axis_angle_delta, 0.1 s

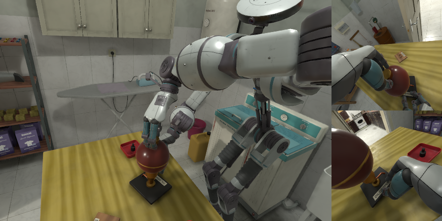R 579 133 34, 19 74 -65, 86 -44 -26, 13, tips 21 35 153, 23 82 154, 9 54 93. L 616 186 245, -1 0 -100, -58 -81 0, 46, tips 21 -25 153, 29 -91 155, 6 -91 155. Camera 778 709 639, -31 -83 -45, -95 31 9

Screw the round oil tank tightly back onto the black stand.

right position: -0.1 0.0 -2.3; rotation: -0.26 0.96 -0.04 2.9; gripper: 2.7; thumb: 0.0 -0.1 0.0; index: -1.0 2.9 0.1; middle: 0.0 0.0 0.0
left position: 0.3 0.1 -0.2; rotation: 0.18 0.96 -0.22 0.3; gripper: 3.7; thumb: 0.0 -0.5 0.0; index: 0.0 0.5 0.0; middle: 0.0 0.5 0.0
